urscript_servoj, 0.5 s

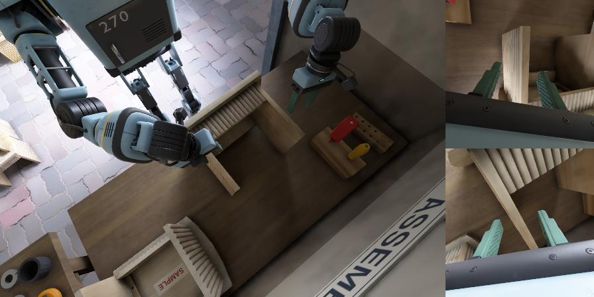R joints 80 7 -42 62 60 -101 -129, 591 -53 276, 2 33 -94, 19 93 32, 58. L joints 92 32 -65 59 85 -86 17, 634 245 290, 14 -31 -94, -15 -95 29, 58. Torso joints 496. Base. Camera 798 -108 880, -30 15 -94, 58 81 -6
servoj([1.3964, 0.1171, -0.7337, 1.0757, 1.0529, -1.7594, -2.2499]) # right
rq_move(121) # right
servoj([1.6023, 0.5564, -1.1376, 1.0363, 1.4865, -1.5094, 0.3031]) # left
rq_move(121) # left
set_torso([0.496])
set_base([0.000, 0.000, 0.0000])

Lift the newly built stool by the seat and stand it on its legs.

servoj([1.2814, 0.1846, -0.5520, 1.0893, 1.1931, -1.7286, -2.1114]) # right
servoj([1.5000, 0.6096, -0.9602, 0.9136, 1.6450, -1.3435, -0.1142]) # left
